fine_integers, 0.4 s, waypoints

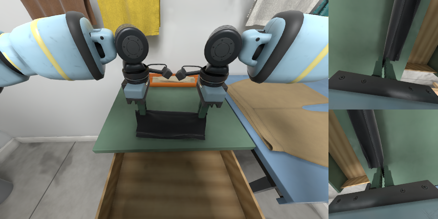R 504 -131 873, -4 -1 -100, 100 -4 -4, 7. L 517 75 874, -3 0 -100, -100 6 3, 8. Base. Head 0 45. Camera 241 0 1153, 71 0 -71, 0 -100 0
50406,-13082,87321,-22524,-21639,557,741,51744,7457,87425,21393,-22686,-316,756,0,0,0,-17,7853

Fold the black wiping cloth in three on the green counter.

47504,-12434,90636,-21980,-21517,1330,443,48427,8268,90695,21331,-22153,-1069,414,-13,3,0,-32,7828
